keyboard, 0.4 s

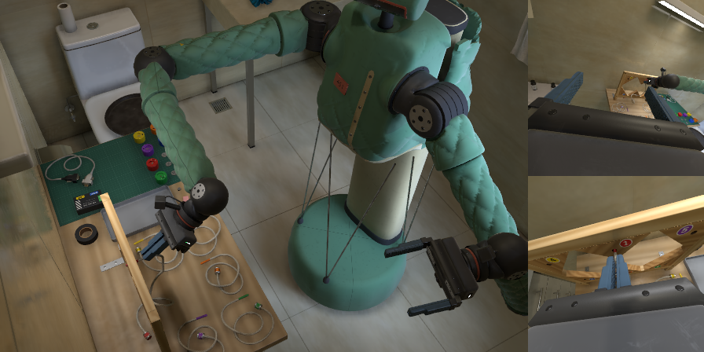R -273 1093 675, -72 59 -37, -46 0 89, 5. L 260 888 490, -97 7 -22, -22 -6 97, 110. Camera 1343, 0 77 64, 100 0 0

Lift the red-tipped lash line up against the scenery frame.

R> a12 r1 s6 x5
